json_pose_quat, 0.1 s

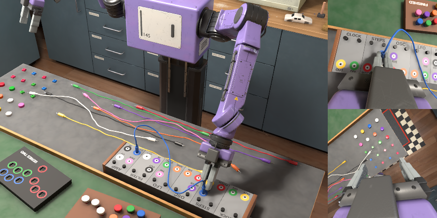R 353 -481 260, 39 -19 -90, -43 -90 0, 94. L 647 441 70, 61 -3 -79, -4 -100 0, 10. Base. Camera 1394 691 972, -70 -36 -62, -46 89 0
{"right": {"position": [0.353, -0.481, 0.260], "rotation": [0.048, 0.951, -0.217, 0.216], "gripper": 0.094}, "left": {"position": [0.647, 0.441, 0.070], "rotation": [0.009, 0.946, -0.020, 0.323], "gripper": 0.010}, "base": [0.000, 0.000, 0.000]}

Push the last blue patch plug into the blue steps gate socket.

{"right": {"position": [0.354, -0.481, 0.260]}, "left": {"position": [0.648, 0.441, 0.069], "gripper": 0.020}}
